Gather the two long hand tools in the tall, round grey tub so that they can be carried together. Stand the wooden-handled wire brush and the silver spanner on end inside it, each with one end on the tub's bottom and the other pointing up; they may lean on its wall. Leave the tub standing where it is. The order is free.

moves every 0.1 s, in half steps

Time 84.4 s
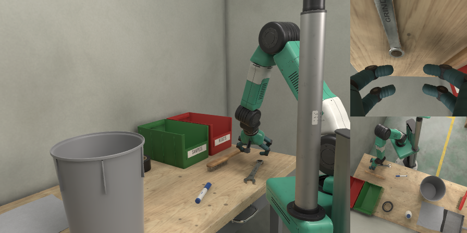C511 R581602556527576559411496546044t518470631i518530631m482530631r482470631e583488493

R536550508488502499500
R521528504
hold
hold
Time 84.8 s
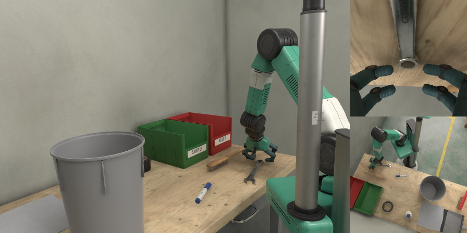C511 R588611557528580553412500547044t518470631i518530631m482530631r482470631e584491499

hold
R497500499t500501500i500499500m500499500r500501500
R497504497t500504500i500496499m500496499r500504499
R495506494500498500500t500501500i500499500m500499500r500501500
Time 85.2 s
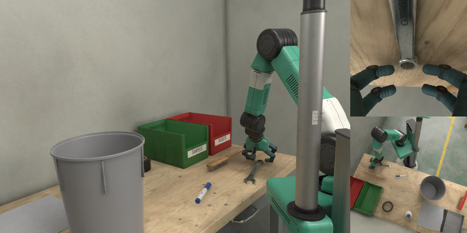C511 R587612557528580553412500547040t518472631i518528630m482528630r482472630e583491499

R495508494t500503499i500496499m500496499r500504499
R495508494499498498500t500499500i500500501m500500501r500500501
R499508498
R502508504i500501500m500501500r500499500
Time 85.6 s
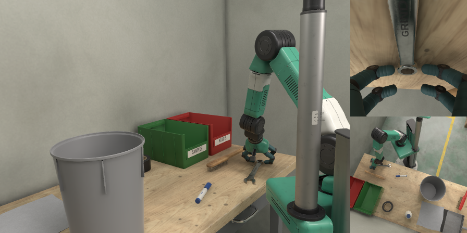C511 R586613556528580553411501546040t518472630i518528631m482528631r482472631e582492500

R506508508
R507508510
R500500500
Ri500501501
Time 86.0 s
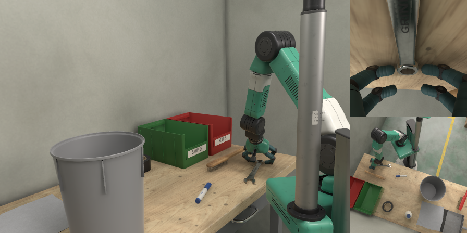C511 R587614557528580553411500546039t518472630i518527630m482528630r482472630e582493501

hold
Ri500501501
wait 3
R500502500t500506500i500496501m500495500r500505500
Ri500495500
Rm500495500r500505500
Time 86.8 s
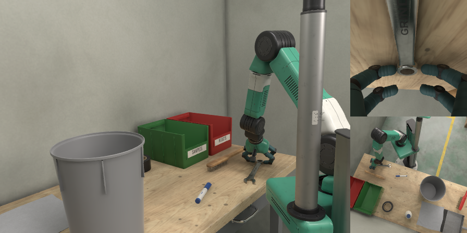C511 R587614557528580554411500546034t518476631i518526631m482525630r482475630e582493500

Rt500502500i500495500m500495500r500505500
Ri500495500m500495500r500505500
Rt500502500m500495500r500505500
Rt500503500i500495500m500495500r500505500
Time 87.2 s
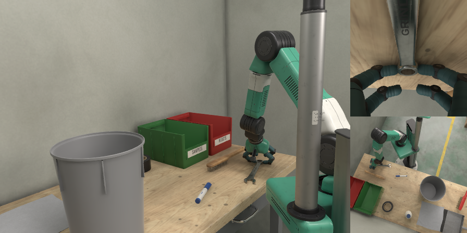C511 R587614557528580553411500546027t518478631i518521630m482520630r482480630e582493500

Rt500504500m500495500r500505500
Rt500499500i500501500m500495500r500505500
Ri500501500m500495500r500505500
Rm500495500r500505500
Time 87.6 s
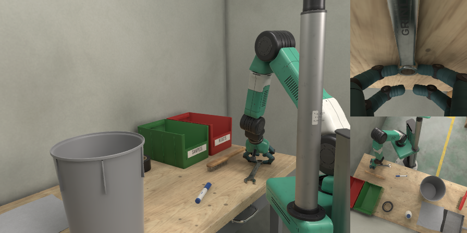C511 R587614556528580553411501546026t518478630i518520630m482513630r482487630e582493500

Rm500495500r500505500
Rm500495500r500505500
Rm500495500r500505500
Rm500495500r500505500
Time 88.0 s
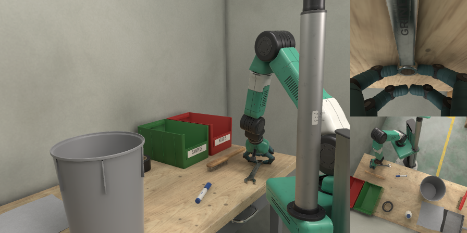C511 R587614556528580553411501546026t518478630i518520630m482508630r482492630e582493500

Rt500505499i500496499m500497498r500503498
Rt500509498i500491497m500493495r500507495
Rt500511496i500487494m500490492r500510492
Rt500506498i500491497m500494496r500506496
Rt500506497i500490495m500493495r500507495
Rt500503499i500494498m500497498r500503498
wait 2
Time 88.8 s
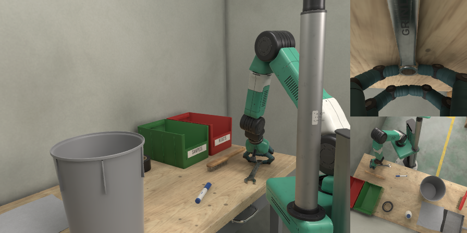C511 R587614556528580553411501546023t518481630i518519630m482506629r482494629e582493500

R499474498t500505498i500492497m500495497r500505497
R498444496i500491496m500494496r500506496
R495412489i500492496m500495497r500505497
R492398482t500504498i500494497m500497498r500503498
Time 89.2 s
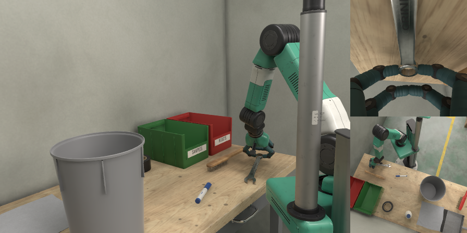C511 R587607556528580554411501546023t518481631i518519630m482506629r482494629e586487493

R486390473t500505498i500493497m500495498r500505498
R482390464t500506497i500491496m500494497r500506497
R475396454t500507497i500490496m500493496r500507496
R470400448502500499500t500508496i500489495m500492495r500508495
